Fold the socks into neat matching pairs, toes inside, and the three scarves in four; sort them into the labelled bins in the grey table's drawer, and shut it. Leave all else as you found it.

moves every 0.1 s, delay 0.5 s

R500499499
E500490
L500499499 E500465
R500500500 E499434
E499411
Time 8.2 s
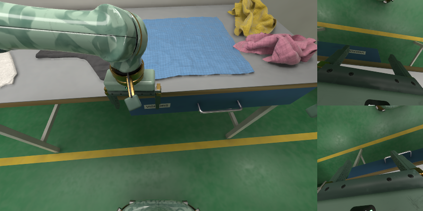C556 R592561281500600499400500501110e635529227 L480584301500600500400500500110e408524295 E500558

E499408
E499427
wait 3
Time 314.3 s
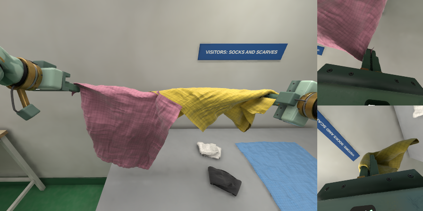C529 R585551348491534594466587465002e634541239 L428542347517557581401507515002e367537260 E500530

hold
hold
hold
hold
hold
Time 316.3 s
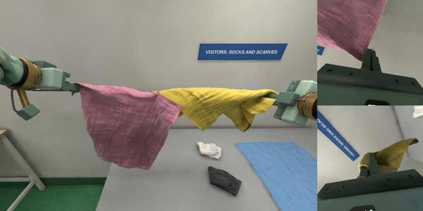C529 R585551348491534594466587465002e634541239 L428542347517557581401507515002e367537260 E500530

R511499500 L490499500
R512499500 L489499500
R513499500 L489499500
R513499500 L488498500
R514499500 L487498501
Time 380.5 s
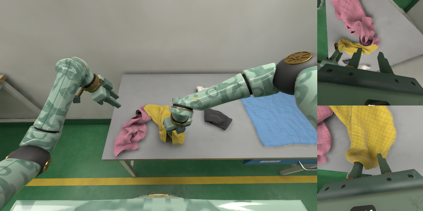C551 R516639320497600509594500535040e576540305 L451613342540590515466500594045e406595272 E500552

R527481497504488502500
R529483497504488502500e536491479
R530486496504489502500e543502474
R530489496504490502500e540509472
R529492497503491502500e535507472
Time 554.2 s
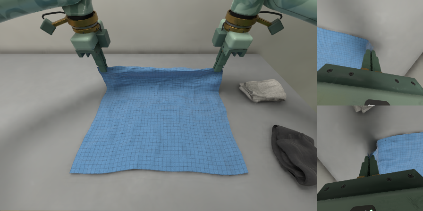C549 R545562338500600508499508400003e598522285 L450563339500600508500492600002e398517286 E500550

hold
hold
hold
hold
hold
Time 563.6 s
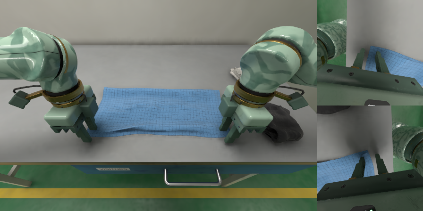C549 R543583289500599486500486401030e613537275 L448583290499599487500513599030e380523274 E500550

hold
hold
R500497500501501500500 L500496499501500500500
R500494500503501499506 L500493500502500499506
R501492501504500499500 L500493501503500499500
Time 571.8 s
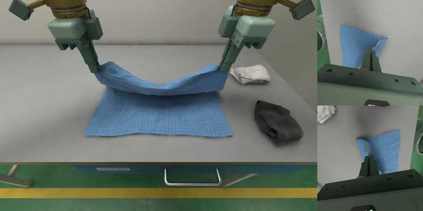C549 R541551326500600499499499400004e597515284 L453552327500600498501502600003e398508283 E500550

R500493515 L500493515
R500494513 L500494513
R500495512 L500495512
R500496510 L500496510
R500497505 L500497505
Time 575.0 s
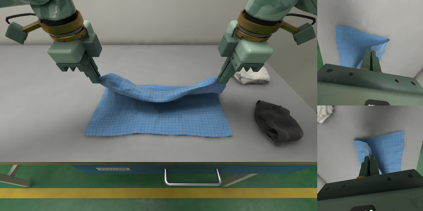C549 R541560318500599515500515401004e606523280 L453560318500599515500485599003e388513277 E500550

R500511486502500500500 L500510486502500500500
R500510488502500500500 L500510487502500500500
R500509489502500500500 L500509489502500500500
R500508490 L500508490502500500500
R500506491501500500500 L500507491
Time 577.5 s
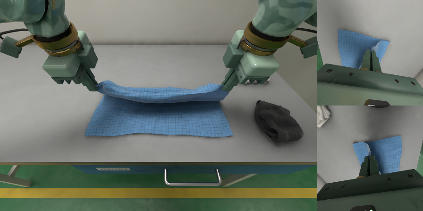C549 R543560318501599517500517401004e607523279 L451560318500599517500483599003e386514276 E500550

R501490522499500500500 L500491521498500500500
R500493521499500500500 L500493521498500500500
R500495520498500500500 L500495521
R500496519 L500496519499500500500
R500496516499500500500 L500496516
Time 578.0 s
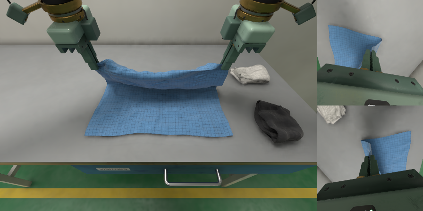C549 R543552330501599512499512401004e600517283 L451552331500599512500488599003e394510281 E500550

R500497513 L500497513499500500500
R500498507 L500498507
hold
hold
hold
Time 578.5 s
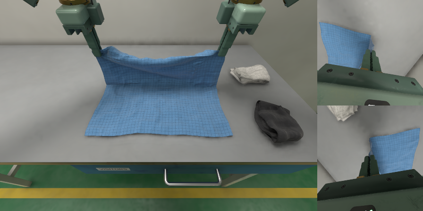C549 R543549341501600508499508400004e592514286 L451549342500600508501492600003e402510286 E500550

hold
hold
B501500500
B503500500
R500500500 L500500500 B506500500
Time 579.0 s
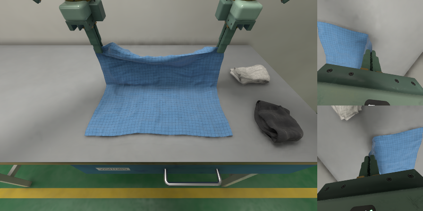C549 R543549344501600508500508400004e591513287 L451549344500600507501493600003e404510287 E500550

B508500500
B509500500
B510500500
B511501500
B512501500
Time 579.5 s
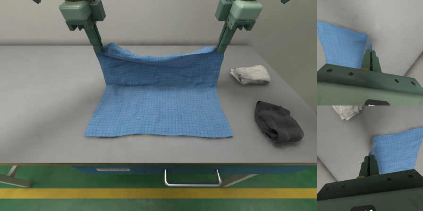C549 R543549344501600508499508400004e591514287 L451549344500600507501493600003e404511287 E500550

B513500499
B514500499
B515500500
B515500500
B514500500
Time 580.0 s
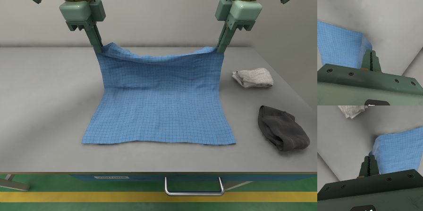C549 R543549344501600508499508400004e591514287 L451549344500600507501493600003e404511287 E500550

B514500500
B513500500
B512501500
B511501500
B510500500
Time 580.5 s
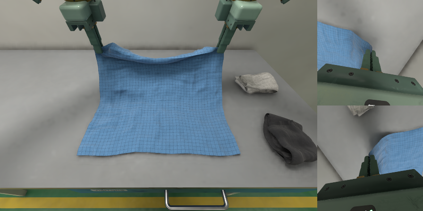C549 R543549344501600508499508400004e591514287 L451549344500600507501493600003e404510287 E500550

R500499499 B509500500
B507500499
B505500499
B503500500
hold
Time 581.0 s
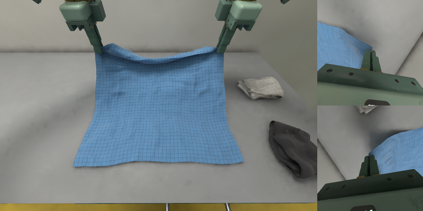C549 R543549344501600508499508400004e591514287 L451549344500600507501493600003e404510287 E500550

hold
hold
R500503502 L500503502
R501508506 L499508505
R501511508499500500500 L499511508
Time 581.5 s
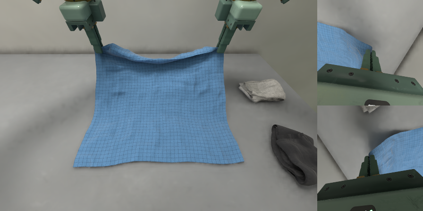C549 R543549344501600508499508400004e591513287 L451549344500600507501493600003e404510287 E500550

R501513509 L500512508499500500500
R501514510 L500514509
R501515511500500501500 L499516510
R501517511499500501500 L499517510500500500500
R500518511 L500517510
R500519512499500500500 L500518511499499500500
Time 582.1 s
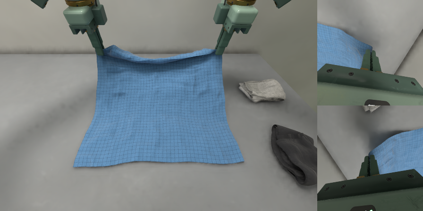C549 R544553346501600507499507400004e589516289 L450553347500600507501493600003e406514289 E500550

R500518512 L500519512
R500519512499500500500 L500519513499500500500
R501518512499500500500 L500518512499500500500
R500518510499500500500 L500517509499500500500
R500517506499500500500 L500517507
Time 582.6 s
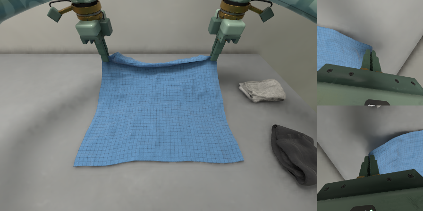C549 R544563353500600505500505400004e585521292 L450562353500600505500495600003e409520292 E500550

R500517503499500500500 L500517503499500500500
R500515501 L500515500499500500500
R500514499499500500500 L500514499499500500500
R500511499 L500511499499500500500
R499506499 L500506499
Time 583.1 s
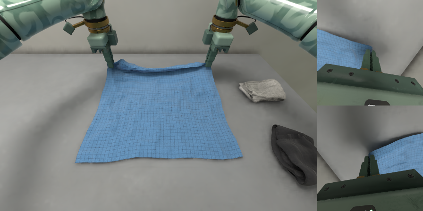C549 R544573359500600502500502400004e579527295 L450573359500600502500498600003e416527295 E500550

hold
hold
hold
hold
R501503498499500500500 L500503499
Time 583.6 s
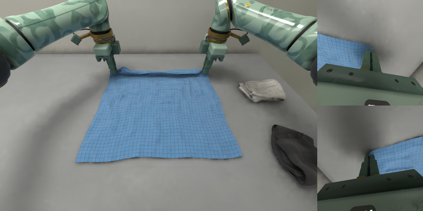C549 R544581360500600500500500400004e578531295 L450581360500600500500500600003e416531296 E500550

R501507497 L500507498500500501500
R500506498 L500506498
hold
hold
hold
hold
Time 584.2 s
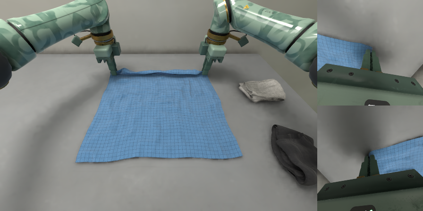C549 R544583360500600500500500400004e579532295 L450582360500600500500500600003e416531296 E500550

R500499500500500500510 L499503499499500500510
R500499501500500500509 L499502500
R499499503500500500515 L500500502500500500507
R500499503 L501497503
R500499503500500500508 L500498503500500500507
R500499503 L500500503
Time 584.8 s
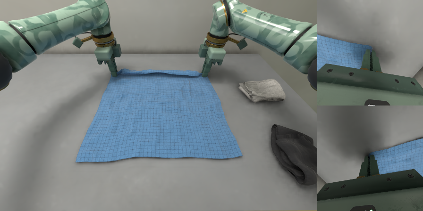C549 R544584359500600500500500400004e579532295 L450583360500600500500500600012e416532296 E500550

R500499503500500500508 L500500503500500500508
R500500503 L500500503
R500500503500500500508 L500500503500500500508
R500500503 L500500503
R500500503501500500508 L500500503501500500508
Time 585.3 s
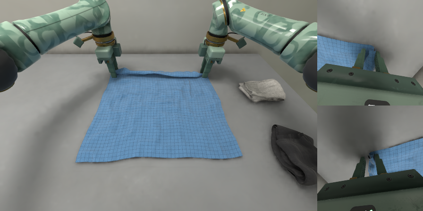C549 R544584361500600499500499400026e576532296 L450583361500600500500500600026e419532296 E500550

R500500503 L500500503
R500500502 L500500503
hold
R501500500 L500499500
hold
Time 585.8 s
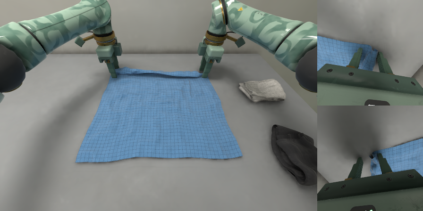C549 R544584363500600499500499400050e573532297 L450584363500600500500500600050e421532297 E500550

R500500500
R500499500 L500498499
R500494500 L500493499
R500488499 L500488499
R500483497 L500484497
R500482496 L500482496500501501500
R500482495501500499500 L499482495
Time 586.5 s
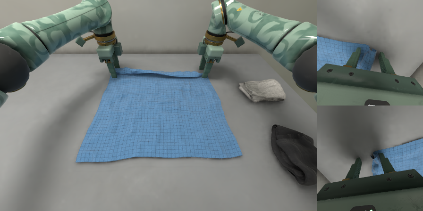C549 R544584364500600500500500400050e572532297 L450584364500600500500500600050e423532297 E500550

R501481493502500499500 L499483493501500500500
R501482489503500500500 L498482490503500500500
R501483487 L498483487503500500500
R502485485502500500500 L497485485502500500500
R502487484502500500500 L496488484502500500500
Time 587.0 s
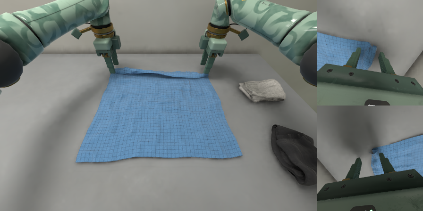C549 R544576363500600501500501400050e573527296 L450576363499600500501500600050e422528297 E500550

R502489485502500500500 L497490484
R502492487 L498492486501500499500
R501496492 L499496492
L499498498500500500500
hold
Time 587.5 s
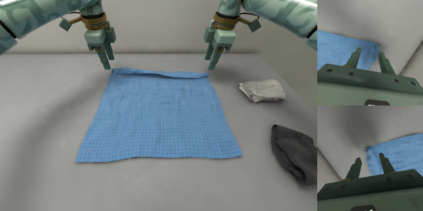C549 R545568356501600506500506400050e584523292 L449568356499600505500495600050e410524293 E500550

hold
R497499500 L505499500
R494499501 L511500501
R493500501 L515501501499500500500
R492501501 L516501502
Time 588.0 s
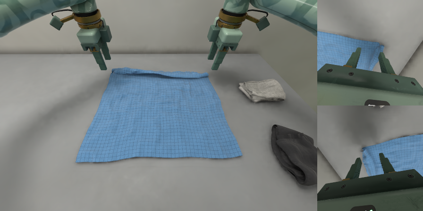C549 R545566353501600506500506400050e588523291 L448566353500600506500494600050e406522291 E500550

R490502501499500501500 L518501502
R489503502 L519503502499500500500
R489503502499500500500 L519504502
R489504502499500500496 L519505502499500500496
R489505502499500500500 L519505502
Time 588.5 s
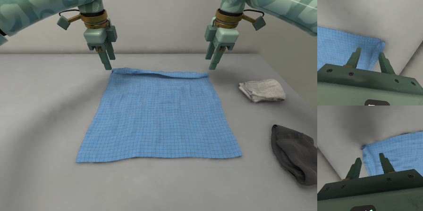C549 R542566353501600506500506400050e585523292 L454566354500600505500495600050e412522293 E500550

R489506502499500500500 L519506503499500500500
R489507502499500500500 L518507503
R489508502499500500500 L517508502499500500500
R489509502499500500500 L516509502
R489510502 L515510503499500499500
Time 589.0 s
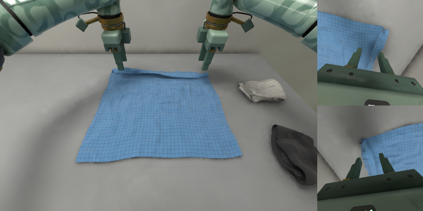C549 R536569355500600504500504400046e579524294 L464569355499600503500497600046e422524296 E500550

R490512502499500500500 L513512503
R492514502 L511514502
R495514501 L506514500500500500500
R499513500 L502513500
R500512499 L500512499
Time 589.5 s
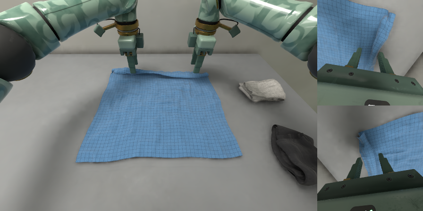C549 R530574356500600502500502400046e572527296 L474574357500600501500499600046e432527298 E500550

R500510499 L500510499
R500505499 L500505499
L500501499
hold
hold
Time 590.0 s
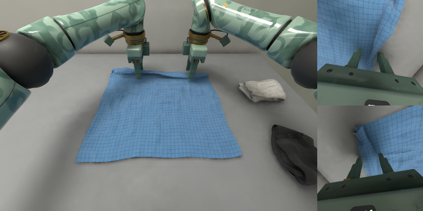C549 R528582357500600501500501400046e570531297 L477582358500600500500500600046e435531298 E500550

R500500500
R500501500 L500500499
R500502499 L500501499
R500502499 L500502500
R500502499 L500502500
R500502499499500500497 L500502499500500500497
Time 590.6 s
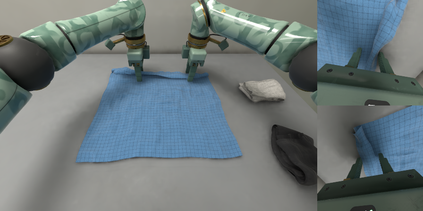C549 R528583357500600501500501400046e570532297 L477583358500600500500500600046e435532298 E500550

R500503500
R500503500
hold
L500503500
R500502500500500500508 L500502501500500500508
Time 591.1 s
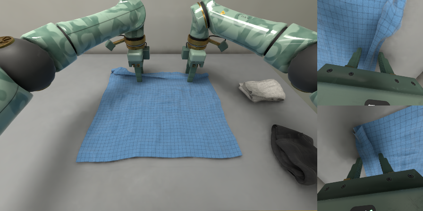C549 R528584357500600501500501400044e570533298 L477584358500600500500500600044e435533299 E500550

R500502501
R500503502500500501506 L500502502500500500506
R500503502 L500502503
R500502502500500500507 L500502503500500501506
R500503503 L500502503
R500503503500500500506 L500503503500500500507
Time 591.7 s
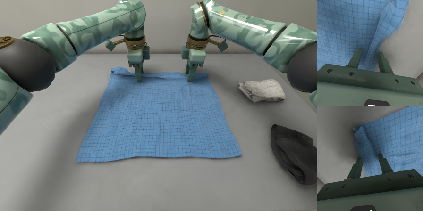C549 R528584357500600501500501400051e570533298 L477584358500600500500500600051e435533299 E500550

R500503504 L500502504
R500502504500500500506 L500503504500499500506
R500503504 L500503503
R500503503500500500506 L499502503500500500506
R500503503 L499502504
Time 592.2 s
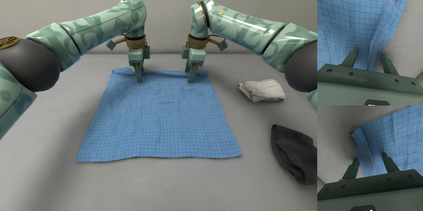C549 R528584359500600501500501400069e568533298 L477584359500600500500500600069e438533299 E500550

R500503503500500500507 L500503504500500500507
R500503504 L500503503
R500503503500500500506 L500503503500500501506
R500503503 L500502504
R500503503500500500507 L500502503500500500506
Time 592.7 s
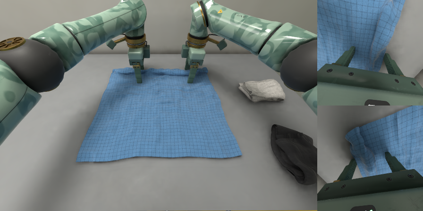C549 R528584360500600500500500400081e566533298 L477584361500600500500500600081e440533299 E500550

R500503504 L500503503
R500503503 L500503503
hold
hold
hold
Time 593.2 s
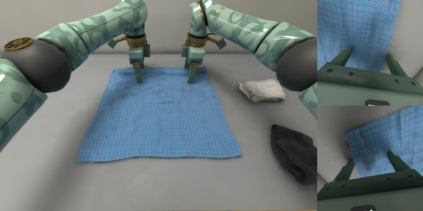C549 R528584362500600501499501400100e564532298 L477584362500600500500500600099e444533298 E500550

R501496500 L499495500
R500488498500499500500 L499488499
R500483495 L500483495500499500500
R501482492500500500492 L499482492500499500492
R502484490500500500500 L496485490
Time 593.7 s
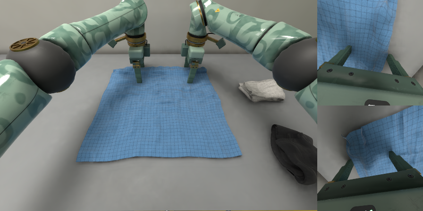C549 R528584362500600500499500400100e563532299 L477584363500600500500500600099e445533298 E500550

R505486488500500500489 L492487488501500500492
R508486484501500500500 L487486483
R511486481501500500493 L482486480501500500493
R513487478501499500500 L479488477
R513490477501499500493 L477491475500500500492
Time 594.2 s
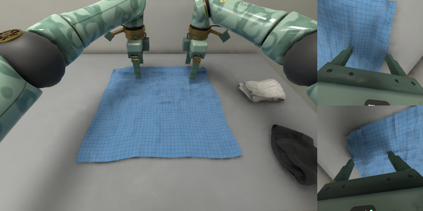C549 R528576359500600501500501400092e567528297 L476576360500600500499500600091e439529298 E500550

R513493476 L477493475501500500500
R513495476500500500493 L478495476501500500494
R512497476 L481498476499500500500
R510500477499500500494 L484500477498500500494
R509502478498500500500 L485502478498500500500
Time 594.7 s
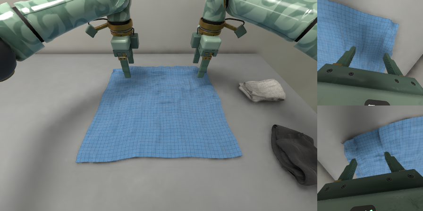C549 R534570349500600503501503400071e583525293 L466570349500600503500497600070e417525295 E500550

R508503479498500500496 L486503478498500500495
R507504480498500500500 L487504479498500500500
R507505481498500500496 L489505481498500500497
R506506483 L490506484
R504505486499500500500 L492505487
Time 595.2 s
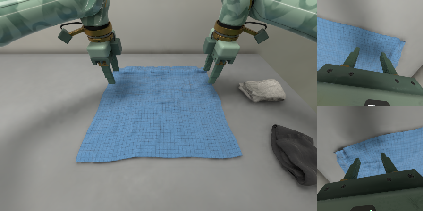C549 R541569337500600503501503400058e595525287 L456570337500600503500497600058e401524289 E500550

R502503492 L496502492499500500500
R501500497
L500500500
hold
hold
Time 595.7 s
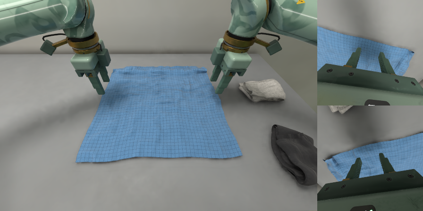C549 R544572327500600501501501400050e602528283 L450572327500600501500499600050e392526284 E500550

L500499499
R500502500 L500501499
R501506500 L501506498
R501510501 L501510497
R501513502500501499500 L501512497
R501514502 L501513497
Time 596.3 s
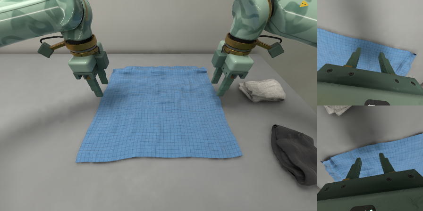C549 R544573327500600500501500400050e603528283 L450573327500600500500500600050e392526284 E500550

R501514502 L501514497
R502513501 L501513497
R501511501 L501510497
R501507500 L501507497
R500503500
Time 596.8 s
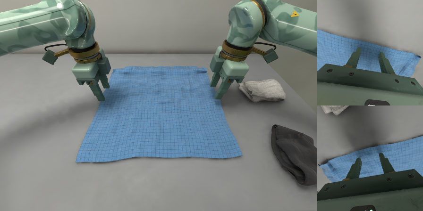C549 R545578328500600500500500400050e603531283 L450578325500600500500500600050e391529284 E500550

hold
hold
hold
L500500500
R500501499 L500501500
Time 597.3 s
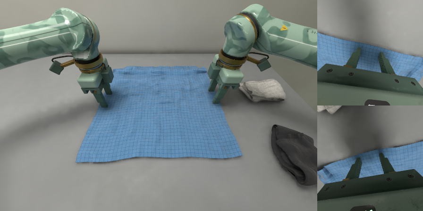C549 R545584328500600500500500400050e603534283 L451584324500600500500500600050e391532284 E500550

R500502499 L500502499
R500503499 L500503499
R500503500 L500503499
R500504500499500500500
hold
L500504499
R501503499
